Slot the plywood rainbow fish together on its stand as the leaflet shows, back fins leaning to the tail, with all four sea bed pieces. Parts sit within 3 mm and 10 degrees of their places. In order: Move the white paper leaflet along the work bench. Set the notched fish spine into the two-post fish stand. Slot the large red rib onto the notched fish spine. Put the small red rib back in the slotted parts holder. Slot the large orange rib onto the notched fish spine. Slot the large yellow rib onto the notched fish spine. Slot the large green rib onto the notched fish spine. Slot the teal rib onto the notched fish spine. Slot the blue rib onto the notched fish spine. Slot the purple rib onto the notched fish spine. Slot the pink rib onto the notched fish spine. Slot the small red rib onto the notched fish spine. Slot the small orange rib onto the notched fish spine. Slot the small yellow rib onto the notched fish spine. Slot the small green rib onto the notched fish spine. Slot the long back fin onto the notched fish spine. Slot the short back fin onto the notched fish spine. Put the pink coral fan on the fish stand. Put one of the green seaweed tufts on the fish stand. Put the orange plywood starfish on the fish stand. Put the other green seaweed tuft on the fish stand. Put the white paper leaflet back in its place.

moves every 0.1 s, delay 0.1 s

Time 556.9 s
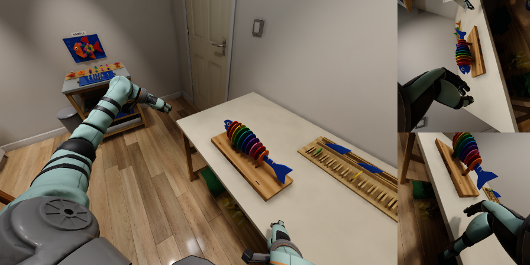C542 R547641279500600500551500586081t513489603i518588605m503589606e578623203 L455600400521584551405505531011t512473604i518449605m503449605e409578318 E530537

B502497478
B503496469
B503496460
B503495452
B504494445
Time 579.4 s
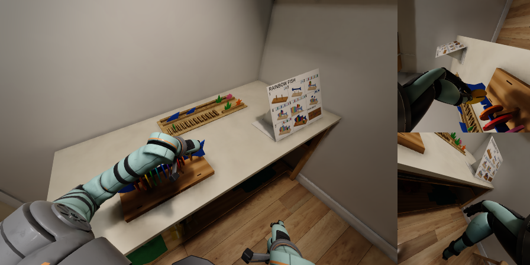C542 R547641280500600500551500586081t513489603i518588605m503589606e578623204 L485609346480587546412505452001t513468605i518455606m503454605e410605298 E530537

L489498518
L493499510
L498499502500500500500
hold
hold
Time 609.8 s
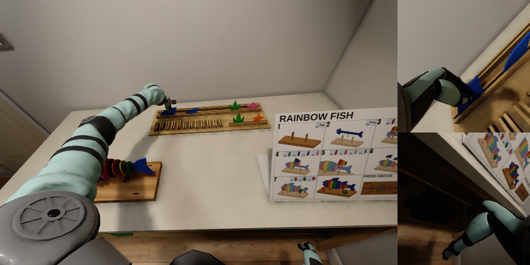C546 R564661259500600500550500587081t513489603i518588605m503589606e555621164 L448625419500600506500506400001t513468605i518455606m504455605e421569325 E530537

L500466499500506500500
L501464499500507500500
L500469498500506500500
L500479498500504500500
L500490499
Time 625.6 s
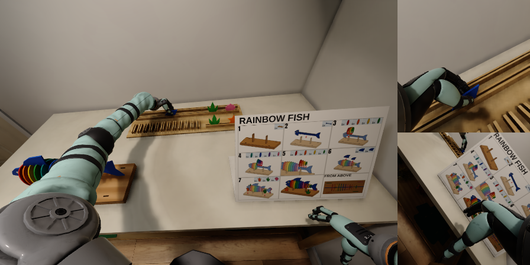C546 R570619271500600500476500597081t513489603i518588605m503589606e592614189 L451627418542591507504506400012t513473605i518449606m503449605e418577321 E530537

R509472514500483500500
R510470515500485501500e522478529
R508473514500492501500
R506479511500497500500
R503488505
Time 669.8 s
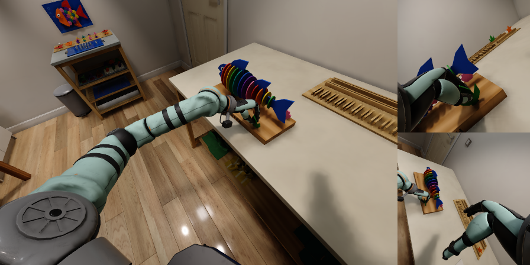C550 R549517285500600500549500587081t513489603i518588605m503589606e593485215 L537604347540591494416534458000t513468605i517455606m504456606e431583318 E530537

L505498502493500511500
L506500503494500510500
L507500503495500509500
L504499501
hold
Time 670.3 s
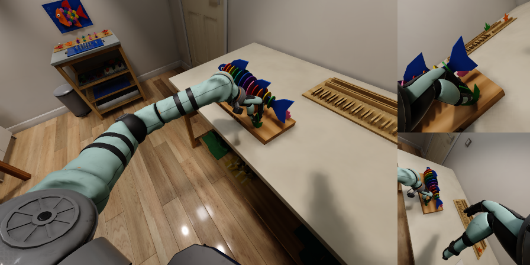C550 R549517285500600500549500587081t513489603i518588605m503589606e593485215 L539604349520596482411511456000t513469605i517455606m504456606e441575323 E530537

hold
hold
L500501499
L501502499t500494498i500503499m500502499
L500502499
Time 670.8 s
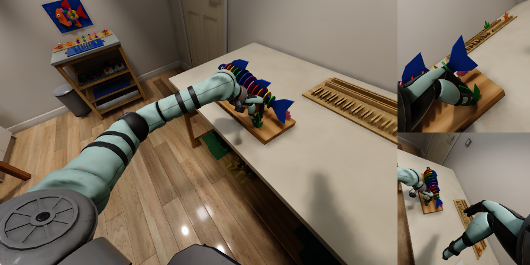C550 R549517285500600500549500587081t513489603i518588605m503589606e593485215 L540604349520596482411510455000t513469605i517455606m504456606e441575323 E530537

L500501499
hold
hold
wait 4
L500498499
hold
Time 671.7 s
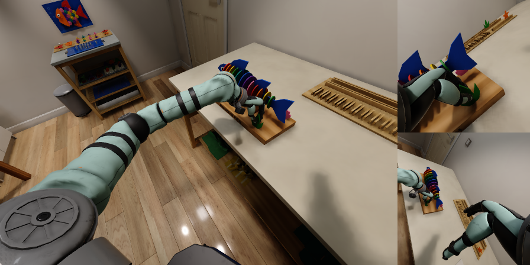C550 R549517285499600500549500587081t513489603i518588605m503589606e593485215 L540606349520596482411510455000t513468605i517455606m504456606e441575323 E530537

hold
Lt500497499i500501499m500501499
Lt500501500i500501500m500501500
Li500499500m500499500
Lt500502500i500498500m500498500
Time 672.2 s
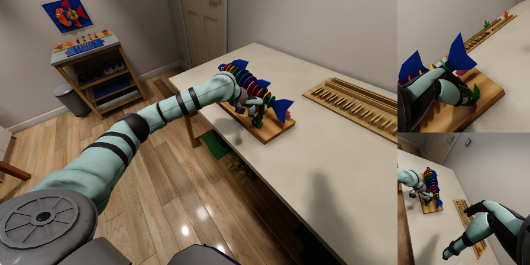C550 R549517285499600500549500587081t513489603i518588605m503589606e593485215 L540606349520596482411510455002t513469605i517454606m504456606e441575323 E530537

Lt500502500i500497500m500497500
Lt500503500i500497500m500496500
Lt500503500i500495500m500494500
Lm500495499
Lt500500499m500497499
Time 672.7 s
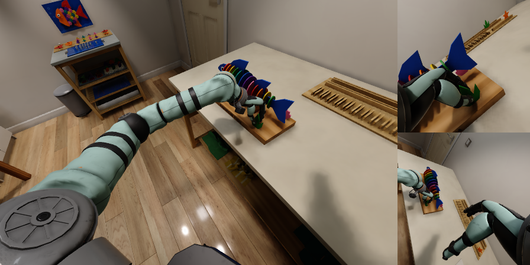C550 R549517285499600500549500587081t513489603i518588605m503589606e593485215 L540606349520596482411510455010t513473605i517450606m504450606e441575323 E530537

Li500499500
hold
Li500501500
L499498499
L499497499
L497487500
L494471504
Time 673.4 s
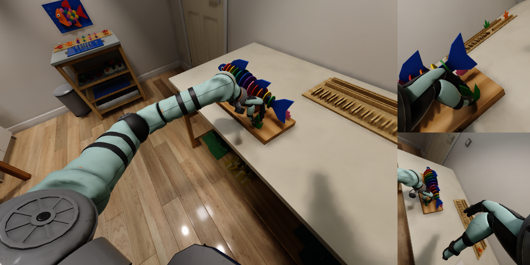C550 R549517285499600500549500587081t513489603i518588605m503589606e593485215 L540606349520596482411510455011t513472604i517449606m504448605e441575323 E530537

L493460505
L495455504
L501453501499499500500
L509452496
L522460491499495500500
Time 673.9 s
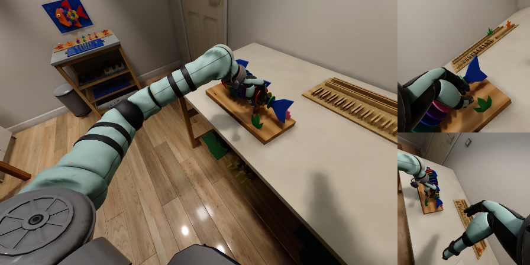C550 R549517285500600500549500587081t513489603i518588605m503589606e593485215 L538585351520596481411510455011t513472604i517449606m504448605e441564326 E530537

L537477485498489499500
L547490481497485499500
L550496480497484499500
L550498481498484498500
L550498481498484498500
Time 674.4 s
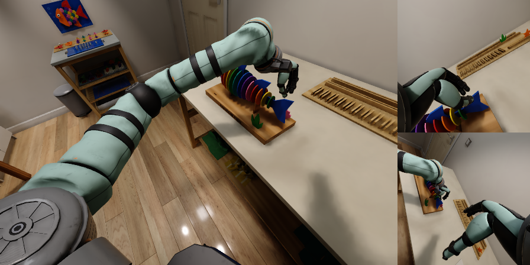C550 R549517285499600500549500587081t513489603i518588605m503589606e593485215 L558574344524595481422508437011t513472604i517449606m504448605e459555327 E530537

L550498480497485498500
L549498480498485498500
L543498482499488498500
L533498486499493499500
L520499491
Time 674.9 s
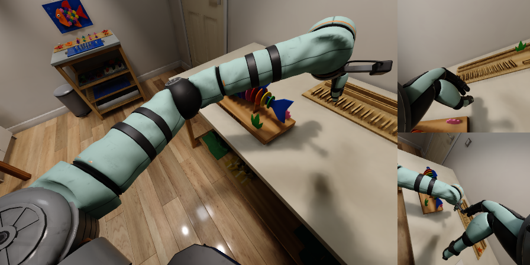C549 R549517285499600500549500587081t513489603i518588605m503589606e593485215 L585573334531594485442506419011t513472604i517449606m504448605e484551318 E530537

hold
L500499499
L498499500
hold
hold
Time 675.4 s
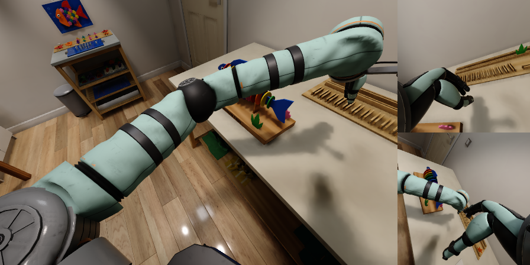C550 R549517285499600500549500587081t513489603i518588605m503589606e593485215 L591574332532594485444506417011t513472604i517449606m504448605e490550315 E530537

hold
L498498500
hold
hold
hold
B502500497
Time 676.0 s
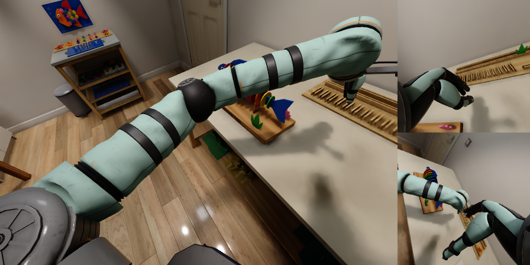C550 R549517285499600500549500587081t513489603i518588605m503589606e593485215 L590574332532594485444506417011t513472604i517449606m504448605e490550315 E530537

B507498487
B514495473
B522493459
B528491447
B532489438
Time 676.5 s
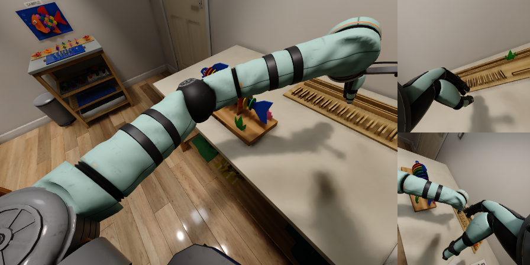C549 R549517285500600500549500587081t513489603i518588605m503589606e592485217 L591574332532593485444506417011t513472604i517449606m504448605e487550314 E530537

B535488432
B537487428
B537487429
B535487432
B532489438
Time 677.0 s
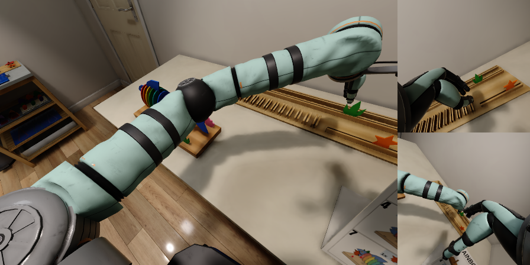C550 R549517285499600500549500587081t513489603i518588605m503589606e593485214 L590574332532594485444506417011t513472604i517449606m504448605e490550315 E530537

B528491447
B522493459
B514495473
B507498487
hold
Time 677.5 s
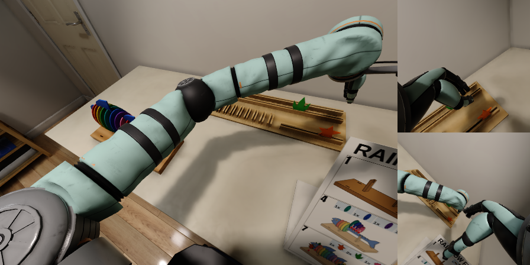C550 R548517284499600500549500587081t513489603i518588605m503589606e591484214 L590574332532594485444505417011t513472604i517449606m504448605e488550314 E530537

hold
hold
hold
hold
hold
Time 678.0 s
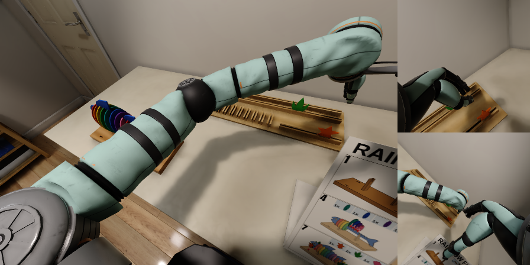C549 R549517285499600500549500587081t513489603i518588605m503589606e593485215 L590574332532594485444506417011t513472604i517449606m504448605e490550315 E530537

hold
hold
hold
hold
R500504501e501504502 L499504500e503511499
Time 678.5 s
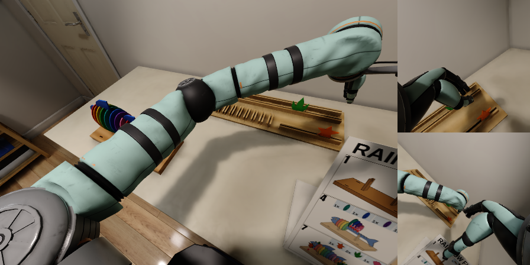C549 R549517285499600500549500587081t513489603i518588605m503589606e593485215 L590574332532594485444506417011t513472604i517449606m504448605e490550315 E530537

R500512502499500500500e501511503 L500514500499500500500e506528501
R500520502e502519504 L500522501e508541503
R501523502e503522503 L500524501e508545504
R499520500e502521502 L499520500e508542504
R497513496e500519501 L498512497501500500500e508538504
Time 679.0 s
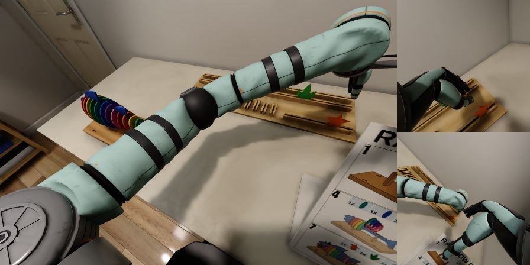C552 R546516281499600499549501587081t513489603i518588605m503589606e590480211 L587574328532593484445504417011t513472604i517449606m504448605e489555310 E530537

R496504494501500500500e499513499 L497501496e509528501
R496497495e499504499 L498494497e506513498
hold
L498498498501500500500
hold
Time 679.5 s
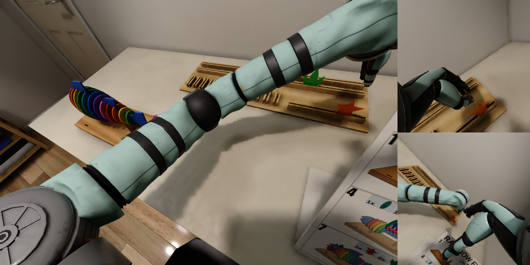C553 R543511276499600500548500588081t513489603i518588605m503589606e588478206 L584567324532594485445506417011t513472604i517449606m504448605e489559307 E530537

hold
E492496
E469487
E436474
E405462
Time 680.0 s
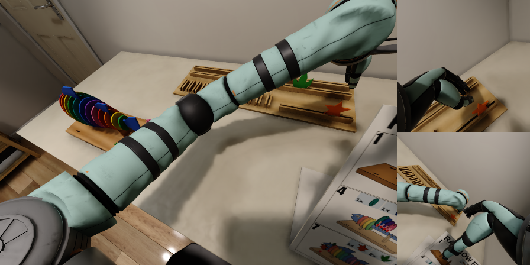C553 R540512279499600500542501591081t513489603i518588605m503589606e589478212 L577568329533594488451506413011t513472604i517449606m504448605e484560306 E526535

E388455
E387455
E405462
E438475
hold
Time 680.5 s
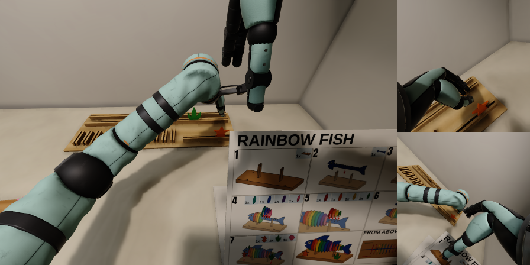C543 R508515289499600499491501600081t513489603i518588605m503589606e584482256 L515572351535594506501506400011t513472604i517449606m504448605e446564285 E494523

hold
hold
hold
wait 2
L499506498500499499500
L498514498500497499500
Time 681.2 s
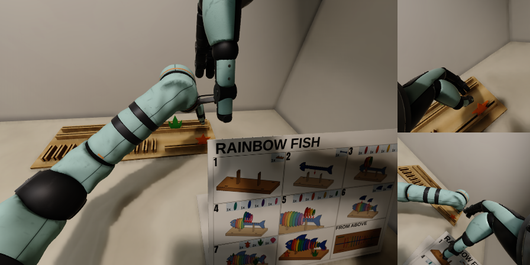C541 R504516289499600499485501599081t513489603i518588605m503589606e582483261 L507573352534594508508506400011t513472604i517449606m504448605e442565281 E490521

L497521499500494499500
L497523499500492498500
L497520499500494498500
L498514499500497499500
L498506498
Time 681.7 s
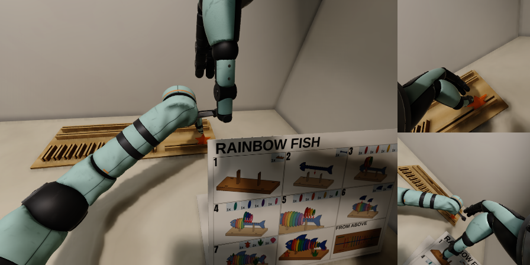C541 R504516289499600499485501599081t513489603i518588605m503589606e582483261 L506584352536593511518505402011t513472604i517449606m504448605e441572278 E490521

hold
L499499499
hold
L500500499
L503507500499500500500
